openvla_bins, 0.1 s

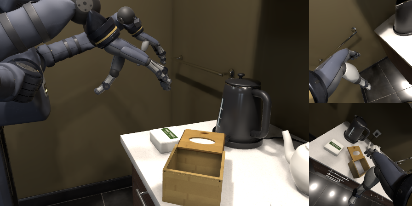R -51 -25 609, 0 95 31, 94 -11 33, 96, tips 15 -36 107, 21 129 108, 4 127 111, -13 126 108, -30 121 88. L -13 -180 1114, 0 95 31, -94 11 -33, 96, tips 15 12 123, 21 -106 124, 4 -106 125, -13 -107 122, -28 -104 102. Camera 1328, 0 -95 -31

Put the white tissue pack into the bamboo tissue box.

128 128 128 128 128 128 255 128 128 128 128 128 128 128 127 129 128 128 128 128 128 128 128 128 128 128 128 128 255 128 128 128 128 128 128 128 128 128 128 128 128 128 128 128
